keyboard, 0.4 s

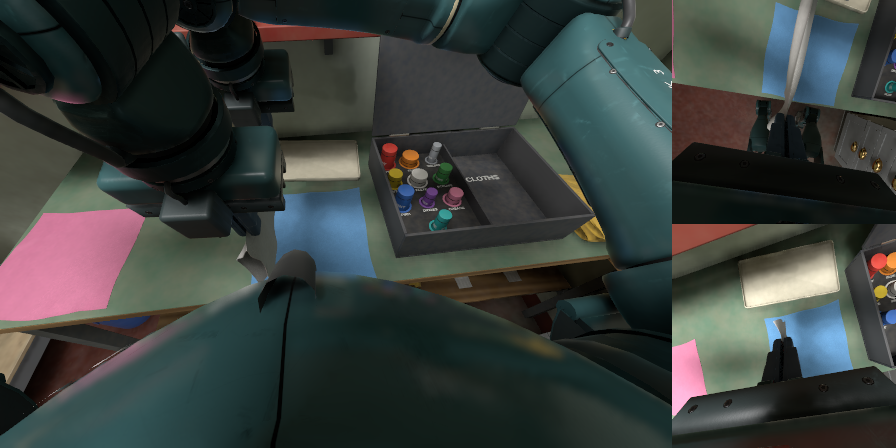R -110 225 334, -3 91 41, 100 0 7, 2. L -99 221 155, -2 98 21, 100 0 6, 2. Base. Head -8 55. Camera 460, 0 82 57, 100 0 0

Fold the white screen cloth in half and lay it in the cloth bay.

R> z3 L> z3 B 1 -68 -0.5
